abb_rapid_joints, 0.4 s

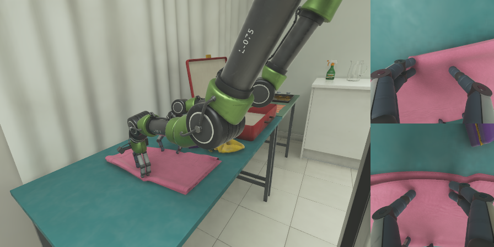R joints -10 21 62 10 -43 165, 647 -110 29, 0 0 -100, -94 -35 0, 66, tips 0 -42 146, 12 41 146, -12 41 147. L joints -11 20 64 9 -44 166, 636 96 28, 0 0 -100, 93 -37 0, 66, tips 0 42 146, 12 -41 146, -12 -40 147. Torso joints 708. Base. Camera 52 559 473, 56 -76 -33, -81 -58 -4
T_ROB_R: MoveAbsJ [-9.9,21.0,61.8,9.8,-43.4,164.6], vmax, fine, tool0;
T_ROB_R: g_MoveTo 65.5;
T_ROB_R: Set_thumb [0.0,-42.0,145.6];
T_ROB_R: Set_index [11.5,40.6,146.5];
T_ROB_R: Set_middle [-11.5,40.6,146.8];
T_ROB_L: MoveAbsJ [-11.5,19.7,63.7,9.2,-44.2,165.6], vmax, fine, tool0;
T_ROB_L: g_MoveTo 65.7;
T_ROB_L: Set_thumb [0.0,42.3,145.8];
T_ROB_L: Set_index [11.5,-40.5,146.3];
T_ROB_L: Set_middle [-11.5,-40.5,146.7];
Set_torso [708.1];
Set_base [0.0,0.0,0.0];

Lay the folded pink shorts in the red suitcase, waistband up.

T_ROB_R: MoveAbsJ [-9.8,21.3,60.8,10.0,-42.7,164.4], vmax, fine, tool0;
T_ROB_R: g_MoveTo 66.0;
T_ROB_R: Set_index [11.5,40.8,146.4];
T_ROB_R: Set_middle [-11.5,40.8,146.7];
T_ROB_L: MoveAbsJ [-11.5,19.9,63.1,9.3,-43.8,165.5], vmax, fine, tool0;
T_ROB_L: g_MoveTo 66.3;
T_ROB_L: Set_thumb [0.0,42.6,145.8];
T_ROB_L: Set_index [11.5,-40.9,146.3];
T_ROB_L: Set_middle [-11.5,-40.7,146.7];
Set_base [-0.1,0.0,0.0];
